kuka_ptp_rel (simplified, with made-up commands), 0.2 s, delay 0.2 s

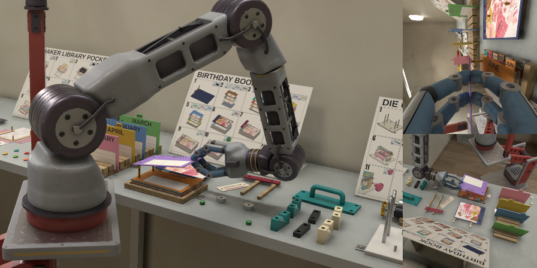R joints -17 57 102 55 91 18, 619 321 94, -76 62 -18, 13 -13 -98, 0, tips 19 -5 146, 18 6 146, -18 6 146, -18 -5 145. Torso joints 403. Base. Camera 326 -1056 557, 20 94 -27, 98 -19 6

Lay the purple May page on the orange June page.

PTP_REL {A1 -0.12, A2 0.16, A3 -0.13, A4 0.12, A5 -0.06, A6 0.00}
